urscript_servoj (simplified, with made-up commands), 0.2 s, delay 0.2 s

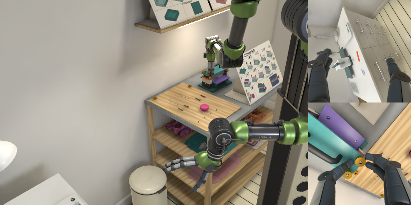R joints 91 14 75 -8 -52 -168, 58 -752 135, 1 4 -100, 19 98 4, 26, tips 0 -22 145, 12 21 146, -12 21 146. L joints -5 -26 121 0 -85 0, 416 191 198, 76 -7 -65, -64 6 -76, 126, tips 0 75 145, 12 -74 147, -12 -74 147. Torso joints 838. Base. Camera 556 947 996, -6 -85 -52, -99 10 -6
right: servoj([1.5935, 0.2471, 1.3046, -0.1335, -0.9049, -2.9248])
right: rq_move(202)
right: set_thumb([0.000, -0.022, 0.145])
right: set_index([0.012, 0.021, 0.146])
right: set_middle([-0.012, 0.021, 0.146])
left: servoj([-0.0858, -0.4588, 2.1076, -0.0003, -1.4769, -0.0022])
left: rq_move(0)
left: set_thumb([0.000, 0.075, 0.145])
left: set_index([0.012, -0.074, 0.147])
left: set_middle([-0.012, -0.074, 0.147])
set_torso([0.838])
set_base([0.000, 0.000, 0.0000])

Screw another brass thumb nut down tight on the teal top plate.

right: servoj([1.5611, 0.2609, 1.2852, -0.3412, -0.9718, -2.5633])
right: rq_move(222)
right: set_thumb([0.000, -0.017, 0.145])
right: set_index([0.012, 0.016, 0.146])
right: set_middle([-0.012, 0.017, 0.146])
set_base([0.000, 0.000, -0.0001])
